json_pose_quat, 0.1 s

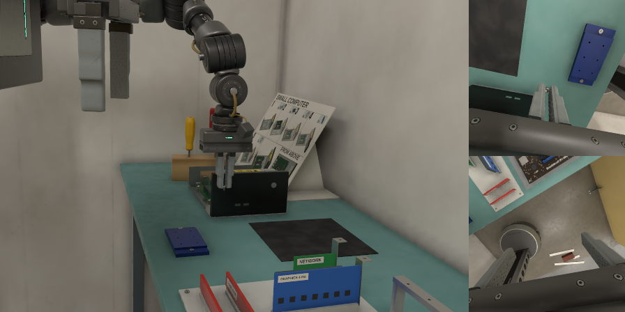R 425 -469 360, 0 0 -100, 0 -100 0, 110. L 560 78 116, 0 -1 -100, -97 -25 0, 8. Base. Camera 539 -981 411, 4 98 -21, 100 -3 4
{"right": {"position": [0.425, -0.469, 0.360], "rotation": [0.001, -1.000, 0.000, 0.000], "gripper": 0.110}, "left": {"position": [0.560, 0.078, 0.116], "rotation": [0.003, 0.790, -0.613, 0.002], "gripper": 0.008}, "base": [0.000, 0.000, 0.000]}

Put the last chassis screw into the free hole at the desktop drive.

{"left": {"position": [0.593, 0.122, 0.137], "rotation": [0.001, 0.790, -0.613, 0.002], "gripper": 0.000}}
